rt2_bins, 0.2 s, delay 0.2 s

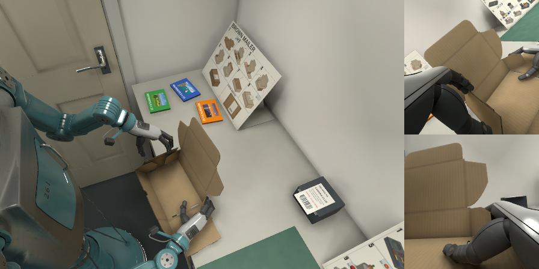R 495 -86 870, 35 80 -49, 89 -13 43, 60, tips 38 13 123, 20 90 125, 4 85 126. L 412 98 1000, 6 -17 -98, -97 22 -10, 76, tips 15 -2 125, 21 -92 126, 4 -96 125. Base. Camera 355 -442 1781, 24 56 -79, 93 -37 2

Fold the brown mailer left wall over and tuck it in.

0 128 128 128 128 128 128 86 128 128 128 128 128 128 128 128 128 139 112 118 135 133 84 69 128 128 128 128 128 128 128 133 129 128 128 128
